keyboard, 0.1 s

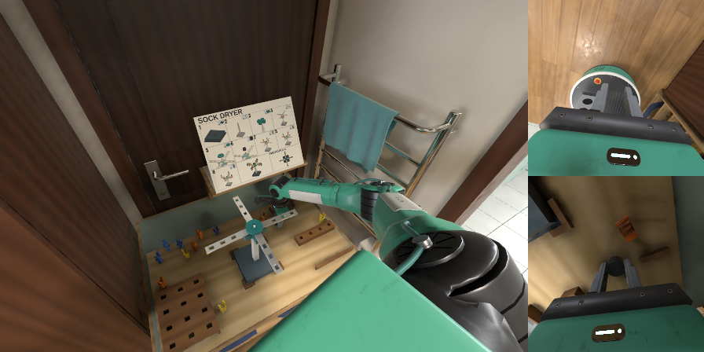R 64 826 630, -1 100 0, -24 0 97, 31. L -290 953 -367, 0 100 0, -63 0 77, 30. Base. Head -38 42. Camera 1657, 0 66 75, 100 0 0

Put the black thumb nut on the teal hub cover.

R> r7 x11
